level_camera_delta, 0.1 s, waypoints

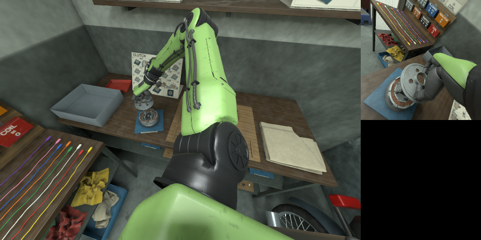R -216 500 521, -1 100 0, -98 -1 -22, 20, tips 17 22 106, 17 70 108, 7 45 62, -10 42 56. Base. Head -66 52. Camera 686, 0 79 61, 100 0 0

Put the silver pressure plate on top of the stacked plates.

R499548501500501499486t499506498i501493498m500500500r500501500 B499500499 E502500
